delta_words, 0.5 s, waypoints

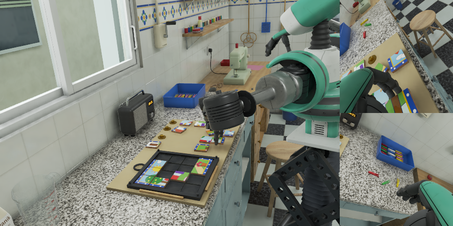R 506 306 1484, 0 100 0, -73 0 68, 96, tips 15 -12 123, 21 106 124, 4 106 125, -13 107 122, -28 104 102. L 159 581 1177, -1 100 -2, -30 -2 -96, 51, tips 15 -12 125, 24 -78 126, 7 -78 125, -10 -41 59, -21 -40 54. Base. Camera 638, -3 36 93, 100 8 0

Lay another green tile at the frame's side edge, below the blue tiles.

R right 0 L left 81 up 14 near 117 tipnear 2 cw 40 tipleft 1 close 15t501492500i500505500m500503499r499499499l500499498 B500500500
